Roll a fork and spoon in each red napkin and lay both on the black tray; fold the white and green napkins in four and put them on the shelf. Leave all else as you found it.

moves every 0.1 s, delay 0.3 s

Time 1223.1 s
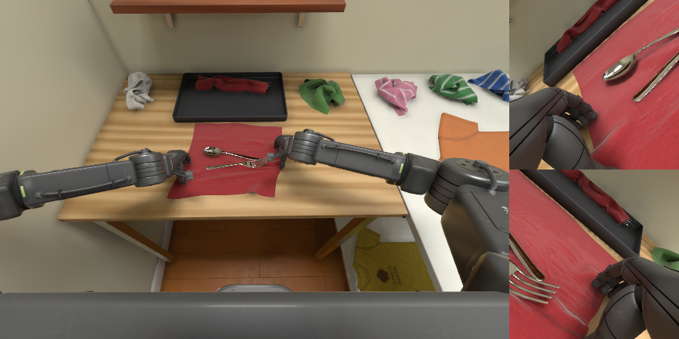C557 R521643355489599503491496600068t510499604i518580605m503580605r490581602l477582589e593584293 L447643341504600503501503400062t512498605i518423605m504423605r490422602l477422591e387572277 E500557

R501498500t495504500 L499497499
R501493500 L499492500
R500488500t498502500 L501486500t499500499
R500483499t503498500 L502483500t504498500
R500482499t506496500 L502482499t505497501
R500483500t506496500 L503483503
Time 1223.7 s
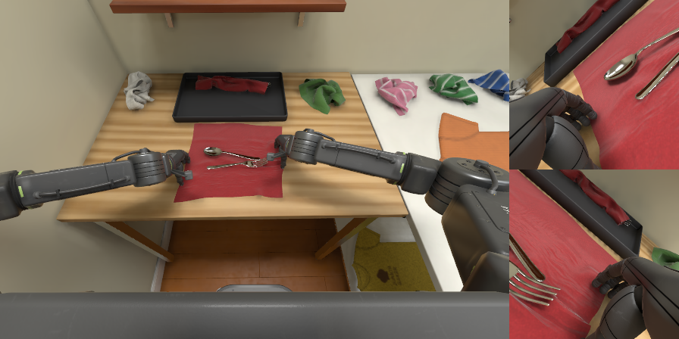C557 R521642355489599503491496599065t506502604i518580605m503580605r490581602l477582589e593584293 L447642340503600504501504400066t507501604i518423605m504423605r490422602l477422590e386571276 E500557

R500484505500500499500 L507483508
R500484510499500499500 L512484516499500499500t501499500
R500483516498501499500 L518484525499500498500
R500483521498502499500e489487513 L524484533499500497500e521496529
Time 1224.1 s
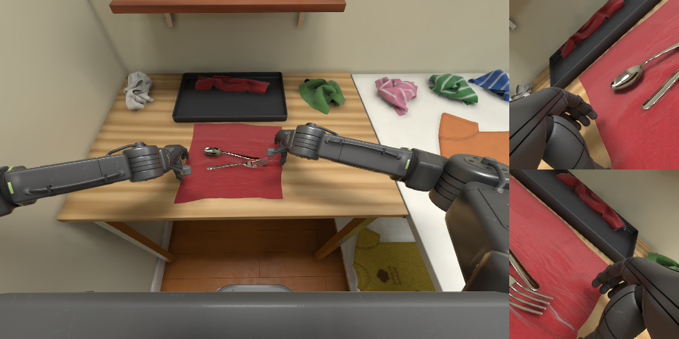C557 R521637355489599504491495599068t511500604i518580605m503580605r490581602l477582589e594582294 L447636341504600504501504400064t511499605i518423605m504423605r490422602l477422590e385569276 E500557

R499485524498502498500 L528485539498500497500
R499487526498502498500 L530486541
R500490525499502498500 L530489540499501498500
R500492524499503498500m501499500r500499500l500499500 L529492538
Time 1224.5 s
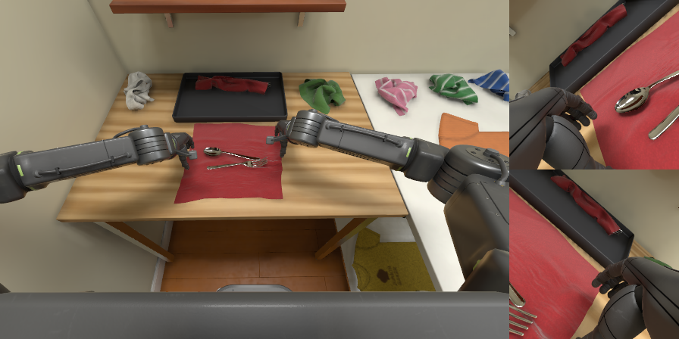C557 R521631361491600502492497600069t512499604i518580605m503580605r490581602l477582589e591578298 L454631350506600502501502400062t512498605i518423605m504423605r490422602l477422590e392568285 E500557

R500495522 L529496536
R500497521500503499500t500503500i500498500r500498500l500498501 L529497536
R500499521501502499500t501514501i500492501m500496500r500498500 L529499535
R499499520501502499500t500501500i500499500m500499500r500497500l500498501 L527499532e539501523
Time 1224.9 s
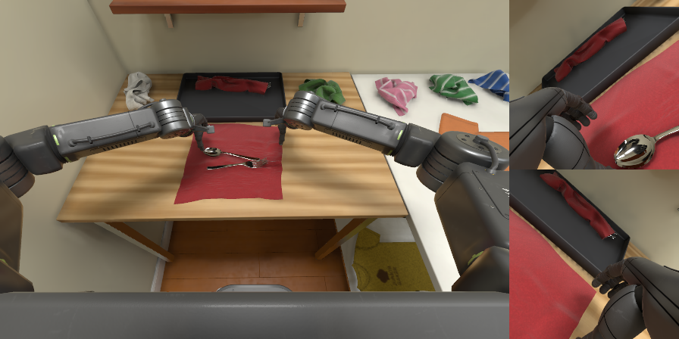C557 R521628369493600500494499600069t512499604i518580605m503580605r490581602l477581589e587576301 L463628363508600500500500400062t512498605i518423605m504423605r490422602l477422590e400568293 E500557

R500499517501502499500t500510500i500494500m500496500 L523499527e533498518
R500499511t500496499i500501499m500499500 L516499520
R500499505i500501500 L509499511
hold
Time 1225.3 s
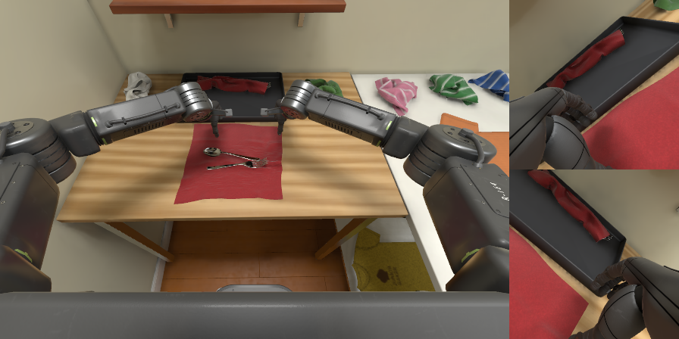C557 R520627377494600500497499600059t513505605i518576606m504578605r490578602l477579590e580575304 L474627376508600500500500400062t512498605i518423605m504423605r490422602l477422590e416569303 E500557

Rt500497500
hold
hold
hold
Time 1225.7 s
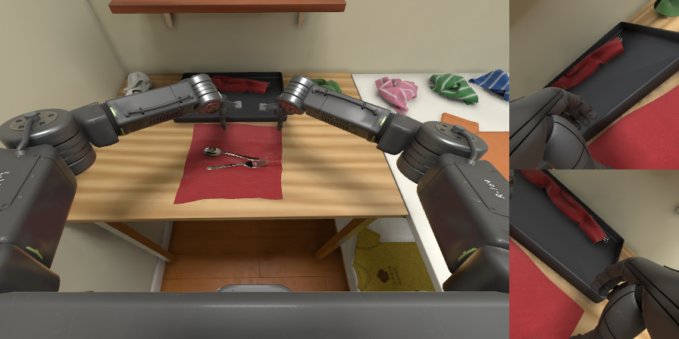C557 R520627380495600501498499600061t513503604i518577606m504576605r490577602l477579590e579575304 L477627381508600501500501400062t512498605i518423605m504423605r490422602l477422590e419568305 E500557

hold
hold
L499500499
hold
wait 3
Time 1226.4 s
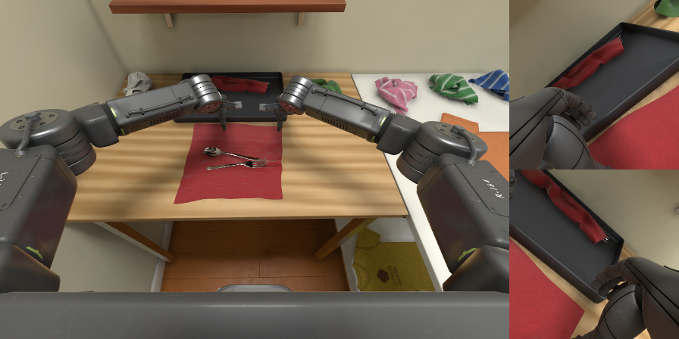C557 R520627380495600501498499600062t513502604i518577606m504576605r490577602l477579590e579575304 L477627381508600501500501400062t512498605i518423605m504423605r490422602l477422590e419568305 E500557

B500508500
B500523500
B500536500
B500541500
R495499499500500499500 B500535500
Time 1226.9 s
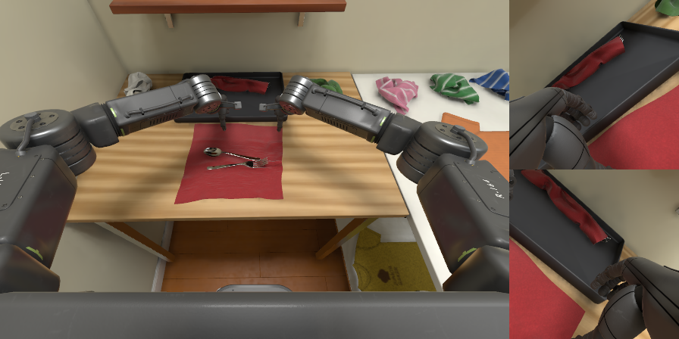C557 R520627380494600501498499600062t513502604i518577606m504576605r490577602l477579590e578575304 L476627381508600501500501400062t512498605i518423605m504423605r490422602l477422590e418569305 E500557

B500520500
R507500499
hold
hold
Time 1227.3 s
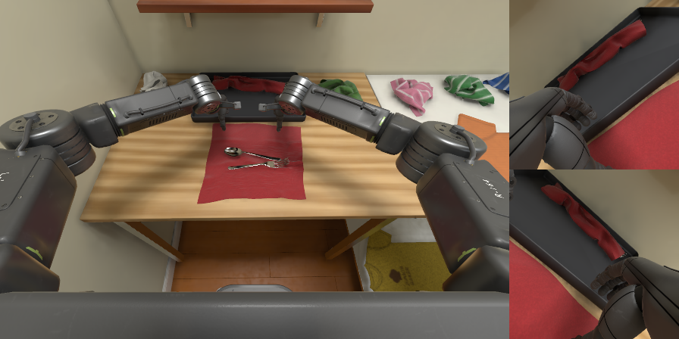C557 R521627380496600501498499600062t513502604i518577606m504576605r490577602l477579590e583575304 L478628381509600501500501400062t512498605i518423605m504423605r490422602l477422590e423569305 E500557

hold
hold
hold
hold
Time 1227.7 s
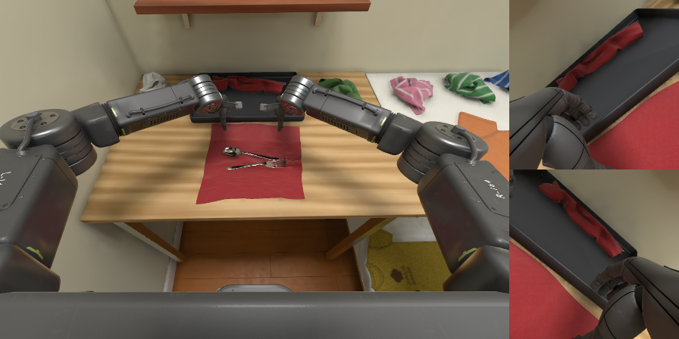C557 R520627380494600501498499600062t513502604i518577606m504576605r490577602l477579590e577575304 L476627381508600501500501400062t512498605i518423605m504423605r490422602l477422590e418568305 E500557

hold
hold
hold
hold
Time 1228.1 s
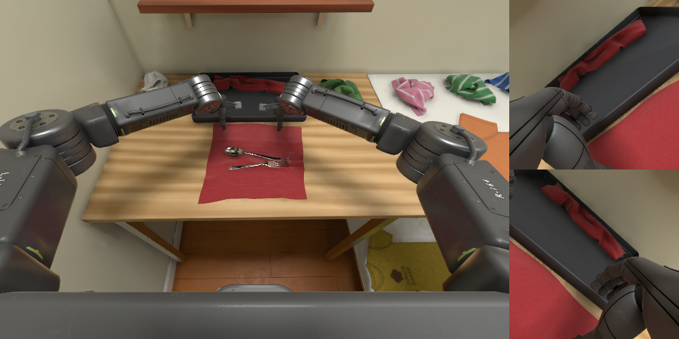C557 R520627380495600501498499600062t513502604i518577606m504576605r490577602l477579590e579575304 L477627381508600501500501400062t512498605i518423605m504423605r490422602l477422590e419569305 E500557

R500504498500501499500l500499500 L502505499500500501500i500501500r500501500
R502510498500502498500t500504500i500499500m500499500r500499500 L506510500500500503500t501499500i500502500l500501500
R503517498500503497500t500510500i500496500m500497500 L510517500500500505500i500501500m500501500
R504521498500504497500t500502500i499500500m500499500 L512520501501499505500i500501500m499500500r500501500
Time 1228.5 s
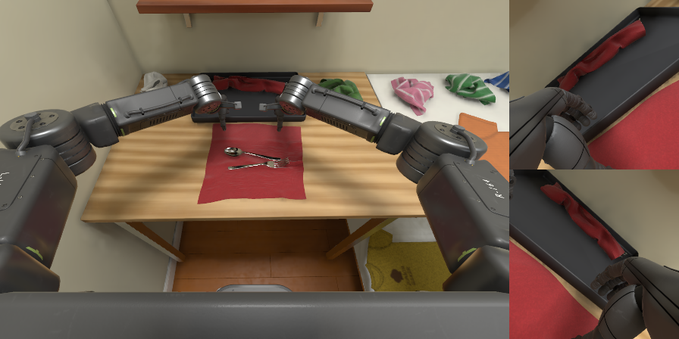C557 R520627380495600501499499600062t513502604i518577606m504576605r490577602l477578590e579575304 L477628381508600501500501400062t512498605i518423605m504423605r490423602l477422590e420569305 E500557

R503521498500504497500t500498500i500500499l500498501 L510521501501499505500m500501500
R502520498500503498500t500495500i500501500 L508520500
R501517498 L504517499500500502500
R500514498 L502514499
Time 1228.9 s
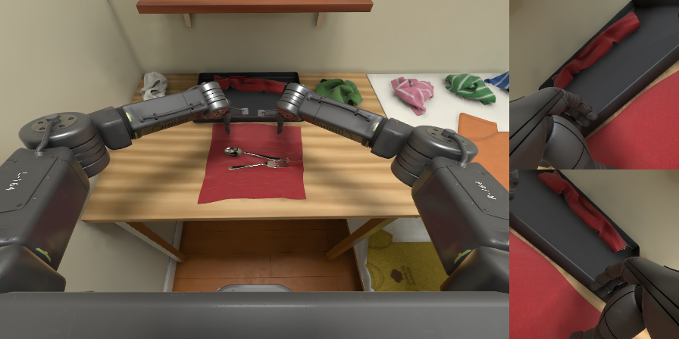C557 R521634379499600501503499600056t513506605i517576605m504575605r490576602l477577590e577578304 L480634381502600501501501400061t513497605i518425605m503424605r490424602l477423591e425572306 E500557

R500513498l500501500 L500512499
R500511499 L500511499
R500509499l500501500 L500509499
R500507499l500501500 L500507499
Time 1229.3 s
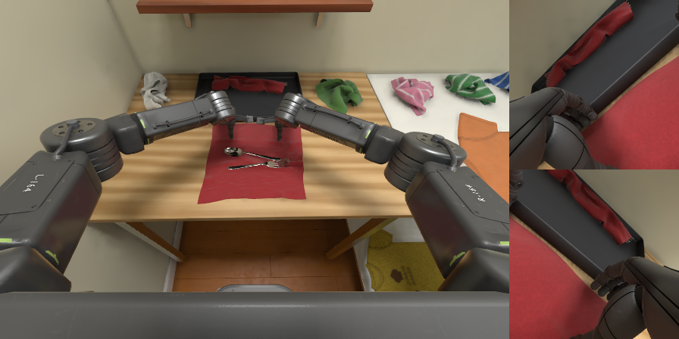C557 R522640379500600501504499600059t513503605i518576606m504575605r490576602l477576591e575580303 L481640382500600501501501400060t513497605i518425605m504424605r490424602l477423590e429575306 E500557

hold
Lm500499500
hold
Lm500499500
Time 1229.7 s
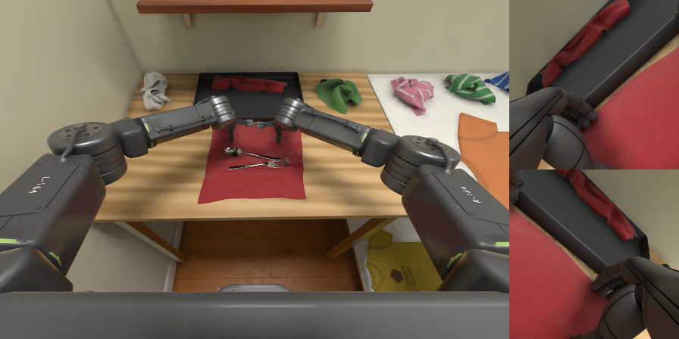C557 R522643379500600501504499600059t513503605i518576606m504575605r490576602l477577591e574582303 L481643382501600501501501400060t513497605i518425605m504425605r490424602l477423590e430576306 E500557

hold
R500500499 L500500499
R501502499 L500502499
R501504499 L501505499
R501505499 L501505499
hold
R501504500 L500504499
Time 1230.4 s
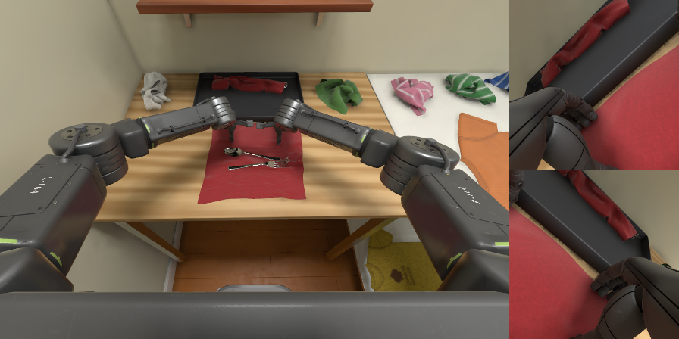C557 R522643379500600501504499600059t513503605i518576606m504575605r490576602l477577591e574582303 L481643382501600501501501400060t513497605i518425605m503424605r490424602l477423590e430577306 E500557

R501504500500500499500m499501501 L500503499
hold
hold
Rt499500500
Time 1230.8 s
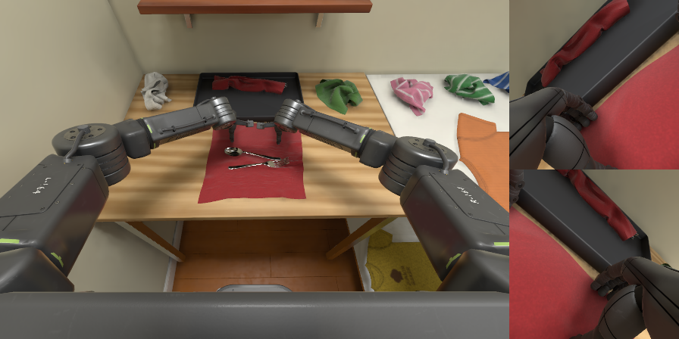C557 R522644380500600501504499600059t513503605i518576606m504575605r490576602l477577591e573582304 L481644383501600501501501400060t513497604i518425605m503424605r490424602l477423590e431577307 E500557

Lm500501500
hold
Lt500501500
L500503499500500501500m500501501
hold
Rm499502501
hold
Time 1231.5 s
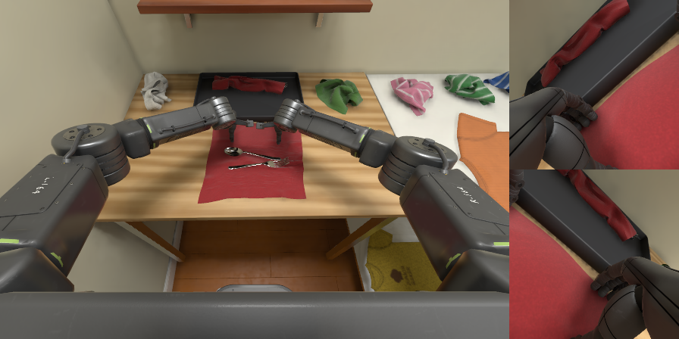C557 R522643380500600501504499600060t513503604i518576606m503575605r490576602l477577591e573582304 L481643382501600501501501400060t513497604i518425605m503424605r490424602l477423590e431577307 E500557

Rt499501500m499503500 L500503499499500500500
hold
hold
hold
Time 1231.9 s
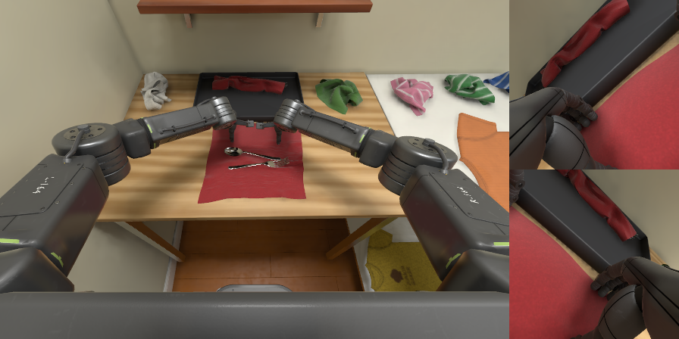C557 R522643380500600501504499600060t513503604i518576606m503575605r490576602l477577591e573582304 L481643383500600501501501400060t513497604i518425605m503424605r490424602l477423590e431577307 E500557

R501503499t499502500i500499500m500500501r500499500l500499500 Lt500499500i500502500r500502500l500502501
Rt500510500i500496500m500498500r500494500l500496501 L500503498i500501500m500501500r500501500l500501501
R501503498t501520499i500491500m500495500 Lt500497500i500502500m500503500r500502500l500502501
R501503497t502532495i500484499m500490499l500498500 L500502497t500486500i500508500m500504500r500506500l500506501
R501503497t503537490i500480497m500487498r500496500l500498499 L500502497t502471496i500515499m500508499
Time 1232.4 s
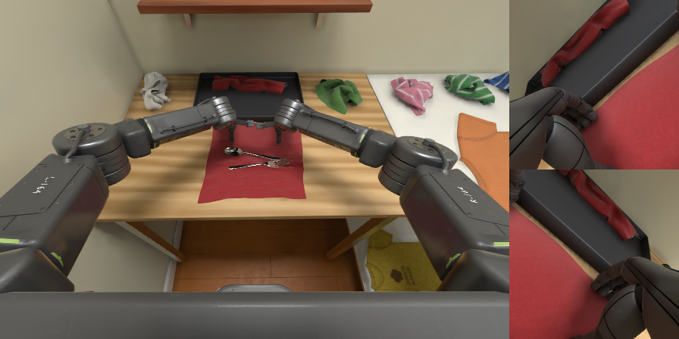C557 R522643380500600501504499600059t513504604i518575606m503576605r490575602l477574592e573582304 L481643383500600501501501400060t513497604i518426605m503424605r490425602l477423591e431577307 E500557

R501503497t502525492i500483497m500487498r500492500l499494499 L500503497t503460490i499521497m500512498r500506500l500505500
R500503496t500509497m500491499r500490500l499494499 L500503497t504465488i499520496m500514498r500508500l500507500
R500502496t499494503i500500501m500498500r500494500 L500502495t501484494m500512499r500511500l500511500
R500501495t498483507i500506502m500502502l500500499 Lt500500501i500506499r500511500
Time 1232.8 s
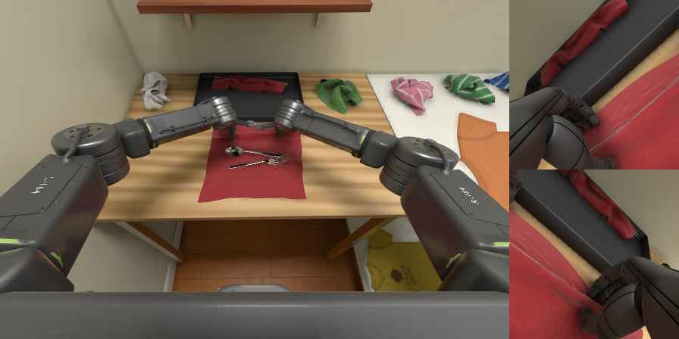C557 R522644379500600501504499600006t515540597i518556603m503562603r490568602l478567594e574582303 L482644382500600500501500400024t514473602i517440604m504432604r490431602l477430592e430577307 E500557

R500501495t498475506i500512502m500506502r500504500l500504499 L499500495t499508505i501500501m500501501r500505500l500504500
R500502495t499483504i500508502m500502502r500500499l500501499 L500501495t498517507i501495502m500498502r499500500l500499500
R500502495t499489502i500507502m500501502r500500499 L500501495t498522506i501489502m500495502r500495500l500496500
R500503495t500497501i500500501m500499501r500497500l500497500 L500501495t498515504i500492502m500498502r500499500l500499500
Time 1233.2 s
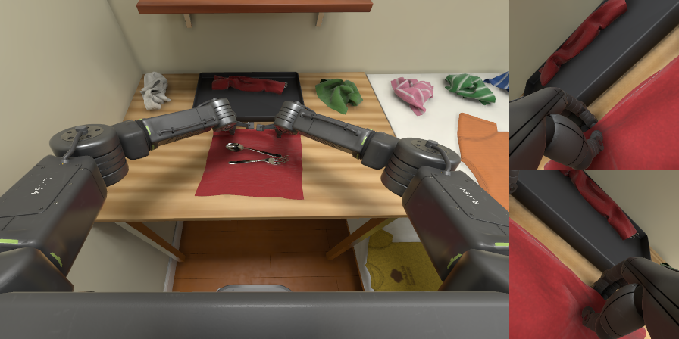C557 R522644378500600501504499600019t513527603i518557604m503561604r490562602l477564592e575583303 L481644381500600501501501400002t515461598i517449603m504443603r490442602l477440592e430577306 E500557

R500503495t500505500i500498500m500499500r500495500l500495500 L500502495t499509502i500494502
R500504495t502519495i500490498m500495499 L500503496499501500500t500502501i500499501m500501501r500503500
R500503495t503531488i500483495m500492497r500496500 L500504495t500495499i500501500m500501500r500505500l500505500
R500503495t504531485i499482494m501490497r500497500l500497500 L500503495t502480494i500510497m500505498
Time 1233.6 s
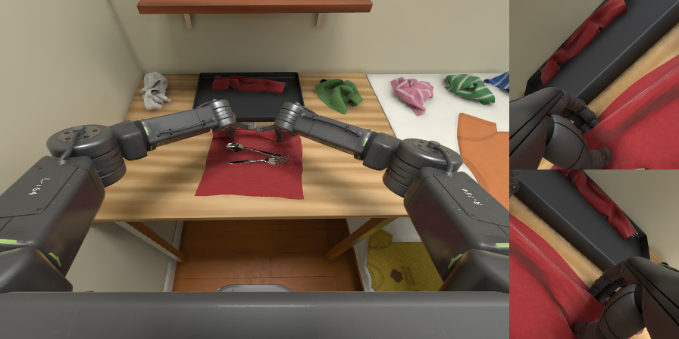C557 R522643377500600502504498600030t513519604i518562606m503562605r490562602l477563591e575583303 L481644380500600501501501400024t513477604i518441605m504440605r490440602l477438592e429577306 E500557

R500502495t503520490i499487496m501492498r500496500l500497500 L500503495t504469487i500516495m500508497
R500501495t499481508i500507503m500503503r500499500l500498500 L499502495t504471485i500517494m500509497l500502499
R501502495m499500503r500496500l500495500 L499501495t502482490r500502500l500503499
R501503495r500496500 L500501495t502485492i499512496m500505499r500503500l500503500
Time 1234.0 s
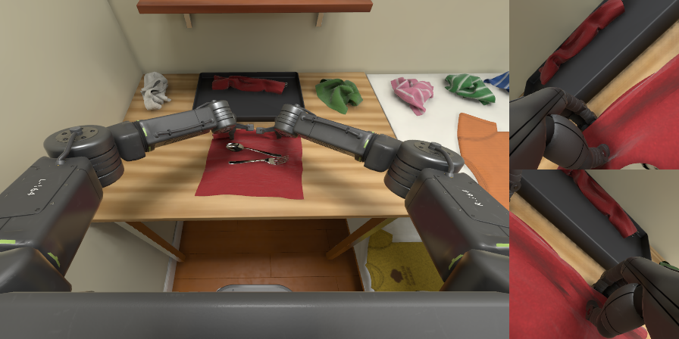C557 R522644376500600501504499600000t514543597i517552603m504552602r490556602l477558591e576583302 L482644378500600500500500400002t514462599i517449603m504445603r490445602l476443592e428577305 E500557

R501503495t499491502m500496501r500496500l500495500 L500502496i499514496r500503500l500503500
R500504496m500495500r500496500l500495500 L500502497t502486492i499515495m500504500r500503500l501503500
R500504496m500495500r500496500 L500503497t502485491i499517494m500504499r500503500l501503500
Rt500506498i500496499m500499499r500498500l500499500 L500503496499500500500t502484491m500504499r500503500l500503500
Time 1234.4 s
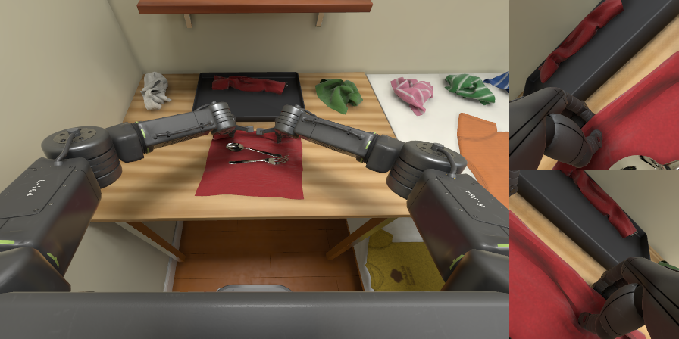C557 R522643375500600502504498600013t513528604i517556605m503553605r490551602l477553591e577583302 L482644377500600500500500400000t514456598i518447604m504450602r490447602l476446592e427577305 E500557

R500503496t502519493i500489497m500496498 L500503496m500504499
Rt504530485i500483494m501493496 Lt502484490i499518494
Rt504527485i500485494m501493497 L500503497t502484490m500505499r500502500l500501500
R500502498t503520488i499487495m500494498r500499500l500499500 Lt503483489i499519493
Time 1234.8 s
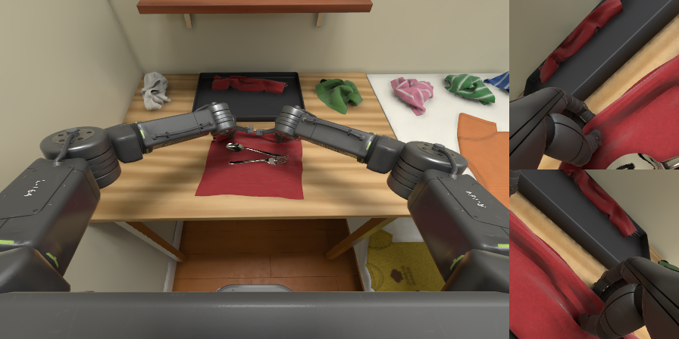C557 R522644374500600501504499600005t513533602i517552604m503549604r490548602l476550592e578583302 L481644376500600500500500400000t514456598i518447604m503452603r490451602l477449592e426577305 E500557

R500503498 L500503497i499520493m501505498l500502500
Rt503519489i499486495m500494498r500498500l501498500 Lt503482489r500501500
Ri499485494m501493497 Lm501505498r500501500
R500503499499501500500t504520488r500498500l500498500 L499503499t503481488i501520492
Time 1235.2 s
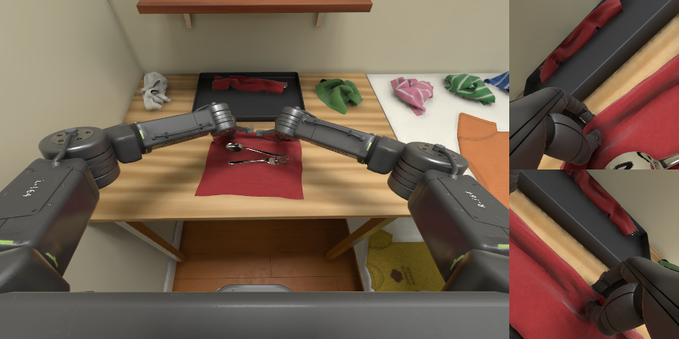C557 R522644374500600501504499600000t513542599i517550604m503546603r490548602l476549592e578584301 L482644376500600500500500400000t514456599i516447605m503453603r490453602l476451592e426577305 E500557

R500503499i499484494m500492497l500498500 Lr500501500
Ll501501500
Rr500499500 L501502499m500505498r500501500
R500503499t503521487i499483493l500499500 L501502499m500506497r500501500
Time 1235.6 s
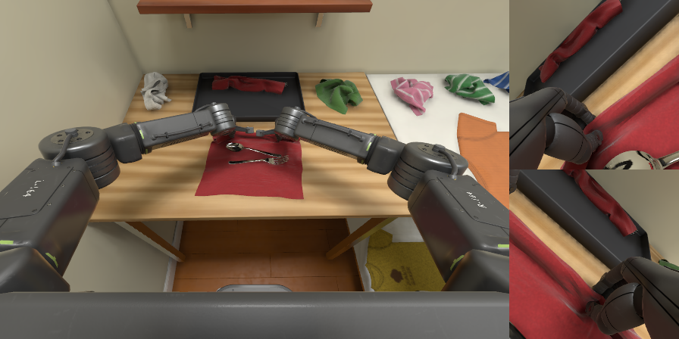C557 R522644374500600501505499600000t513543600i517550604m504546604r490546602l477547592e578584302 L481643376500600500501500400000t515455599i521449605m504453603r490453602l476452592e426577305 E500557

Rt503521487r500499500 Ll500501500
Rm501492497
Rt502521487m501493497r500499500l500499500
Rr500499500
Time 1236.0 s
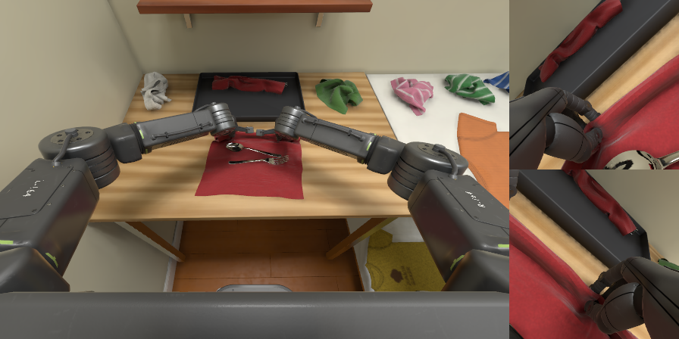C557 R522644374500600501505499600000t516543600i522549604m503544603r490545602l477546592e578584302 L481643376500600500501500400000t516454598i523450605m503454603r490455602l477453592e426577305 E500557

Rr500498500l500499500
Rt501520487m500496498l500499500
Ri493483493
Rt502520487
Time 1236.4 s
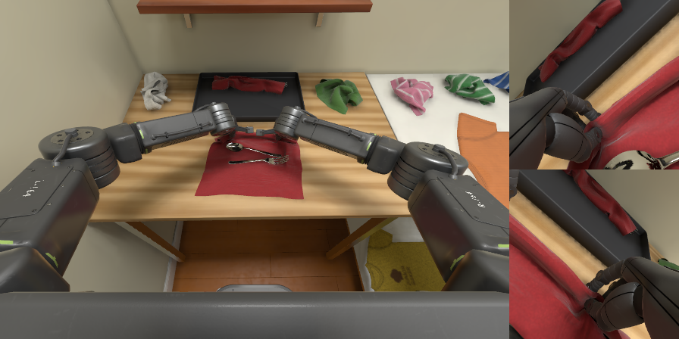C557 R522644374500600501505499600000t516545600i523549604m504540602r490543602l477545592e578584302 L481643376500600500501500400000t516454598i523450605m504456602r490455602l477453592e426577305 E500557

Rt503520487
Ri500479491
Rl500499500
hold
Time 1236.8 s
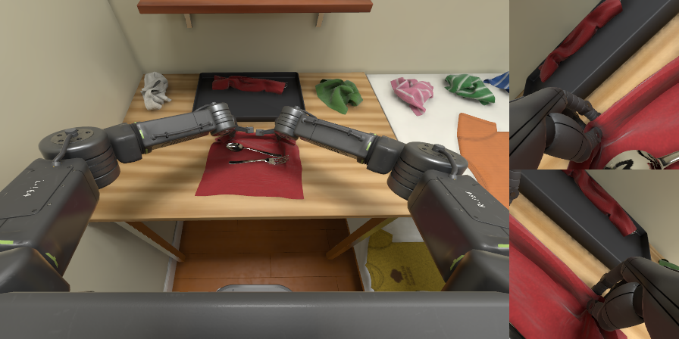C557 R522643374500600501505499600000t513546599i516552605m502540602r490542602l477544592e578584302 L482643376500600500500500400000t516454598i523450605m504456602r490455602l477453592e426577305 E500557

Rr500499500
Rm501496498
R501502499500500500500 L500500499500500500500
R501499498501499501500 L500497498501500500500
R501495498502499501500 L500493498502500499500
R501491497503500501500 L500490497504499499500
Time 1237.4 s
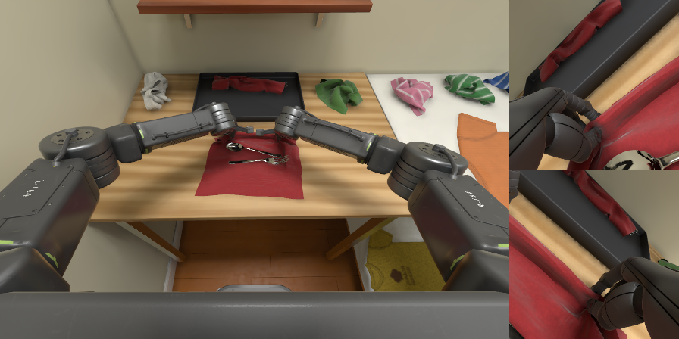C557 R522643374500600501505499600000t514546599i518552606m503540602r490542602l476543592e578584302 L482643376500600500501500400000t516454598i523450605m504456602r490455602l477453592e426577305 E500557

R500488496504500502500 L500488496505499498500
R500488494504500502500 L500488495505500498500
R500489494505499502500 L499489494506500498500
R500490493507499501500 L499491493507500498500
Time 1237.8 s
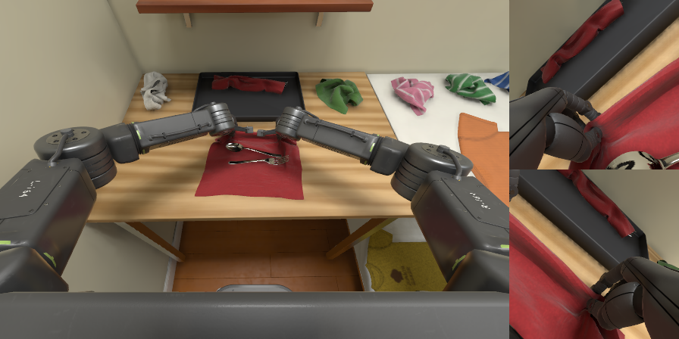C557 R522642373499600503504497600000t514546599i518552606m503540602r490541602l476543592e580583300 L481642375501600502501502400000t516454598i523450605m504456602r490455602l477453592e424577304 E500557

R500491491509499502500 L500492490509500498500
R501492488511499502500 L500492488511500498500t502483489
R501493485512498502500 L500493485512501498500
R501494484513498501500 L500493484513501498500r500501500
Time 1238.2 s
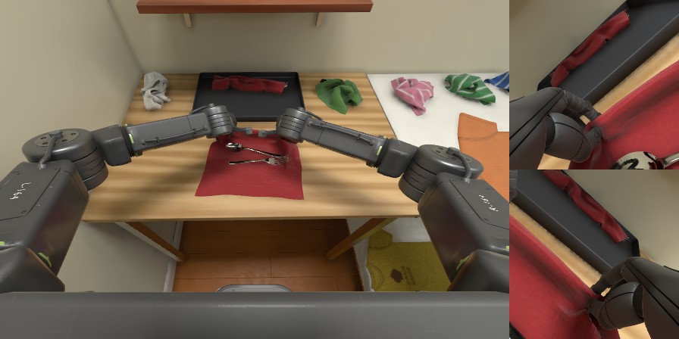C557 R522638371497599511503490599000t514546599i518552606m503540603r490541602l476543592e584584298 L481638374504599510501510401000t515453598i523450605m504456602r490455602l477453592e419577302 E500557

R500495484513498501500 L500495484513501499500i493519492
R500497485513499501500 L500497484513500499500e491508491
R500499485512499501500 L500499485512500499500l500501500
R500501486511499501500e507507490 L500501485511500500500m500504499
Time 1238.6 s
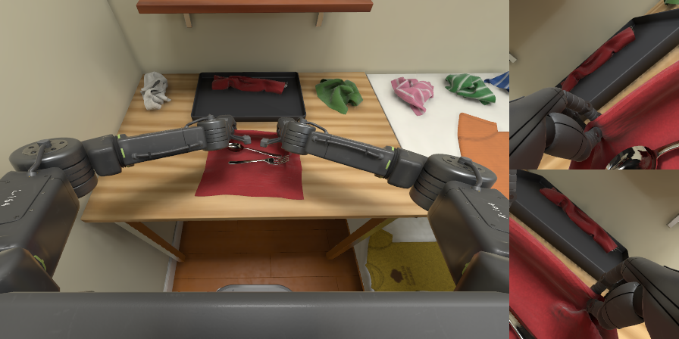C557 R522636367495597523502477597000t514546599i518552606m503540603r490541602l476543592e588586295 L481636370506597523501523403000t516453598i523450605m504456602r490455602l477453592e415579299 E500557

R501502486511499500500 L500502484511500500500
R501503486511499500500 L500503484511500500500r500501500
R501503485511499500500 L500503484511500500500t502483489
R500503485511499500500 L501504484511500500500l500501500
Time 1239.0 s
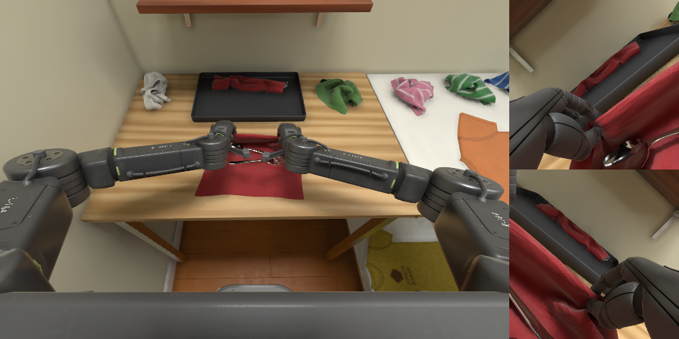C557 R522635363493592538501462592000t514546599i518552606m503540603r490541602l476543592e592589290 L482635365506592538501538408000t515452598i524451605m503457602r490456602l477454592e412583295 E500557

R500504486510499500500 L500504484510500500500
R500504488509499500500 L500504485509500500500
R500503490508499500500 L500503488508500500500m501504498
R500503492507499500500 L500503490506500500500i492519492
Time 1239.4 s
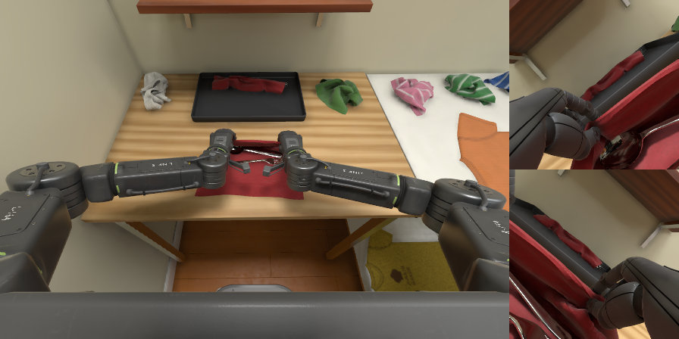C557 R522636359493587548500451587000t514546599i518552606m503540603r490541602l476543592e593592287 L482636361506587549501549413000t515451598i524451605m503457603r490456602l477455592e411587293 E500557

R500501494 L500501494504500500500
hold
Li495522491r500501500
R500500499
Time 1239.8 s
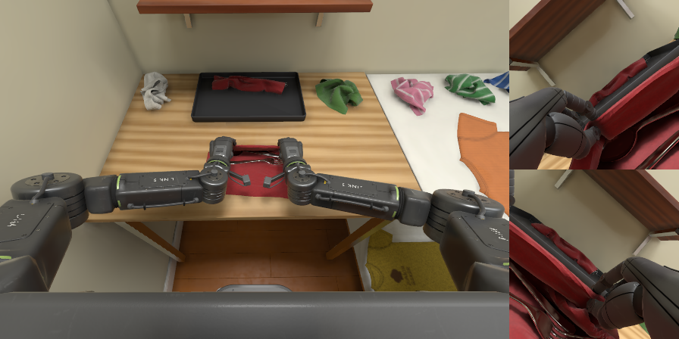C557 R522637356492582557498443582000t514546599i518552606m503540603r490541602l476543592e594595283 L482637357506582557501557418000t514451598i524450605m503457603r490457602l477455592e410590290 E500557

Li496523490
Ll500501500
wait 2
Lt504484489m501505498
hold
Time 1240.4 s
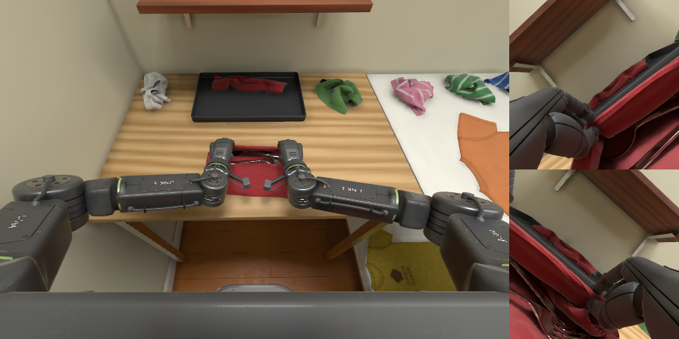C557 R522637355492581558498442581000t514546599i518552606m503540603r490541602l476543592e594596283 L482637356506581558501558419000t513450598i520447607m503457603r490457602l477456592e410591289 E500557

hold
Li497524489
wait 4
Li497525489
hold
hold
L500499498
R500499496 L500500496501500500500
R500499493501501501500 L500500493
R500499489502501501500 L500500490502500500500
R500499486 L499500487
R500499485502500500500e503501497 L499501486502500500500e498508491
R500499485502500500500 L499501486502500500500e498510489
